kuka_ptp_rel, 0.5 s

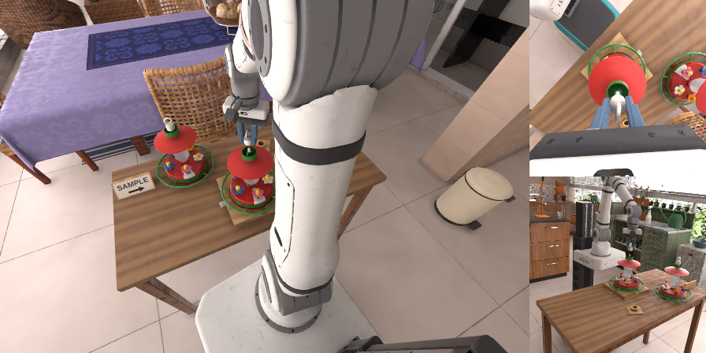R joints 15 3 120 1 56 -152, 437 -102 285, 0 1 -100, 69 72 1, 25. Torso joints 476. Base. Head -31 52. Camera -12 111 740, 53 -32 -79, -51 -86 0

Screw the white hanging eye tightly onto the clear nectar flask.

PTP_REL {A1 0.18, A2 2.14, A3 2.26, A4 0.05, A5 -4.40, A6 -0.25}
GRIP(0.0)
